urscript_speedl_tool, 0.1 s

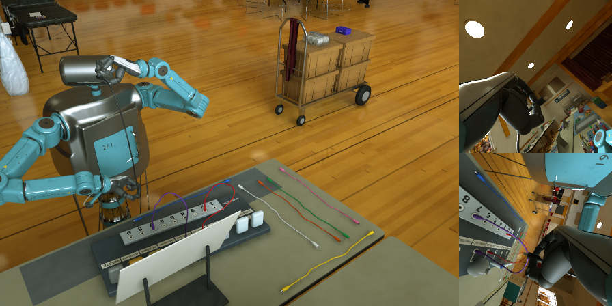R -340 958 1225, 85 52 -12, 14 -1 99, 1, tips 18 34 107, 19 55 108, 6 45 62. L -441 509 1284, -70 44 -57, 34 90 28, 1, tips 16 -35 106, 18 -57 108, 6 -45 62. Base. Camera 1244, 0 53 85, 100 0 0

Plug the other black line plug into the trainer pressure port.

speedl(in_tool([0.195, -0.026, 0.055, 0.11, 0.07, 0.06]), a=5) # right
rq_move(254) # right
set_thumb([0.000, 0.000, 0.000]) # right
set_index([0.000, 0.000, 0.000]) # right
set_middle([0.000, 0.000, 0.000]) # right
speedl(in_tool([0.018, 0.149, 0.132, 0.00, 0.00, 0.00]), a=5) # left
rq_move(255) # left
set_thumb([0.000, 0.000, 0.000]) # left
set_index([0.000, 0.000, 0.000]) # left
set_middle([0.000, 0.000, 0.000]) # left
set_base([0.000, 0.000, 0.00])
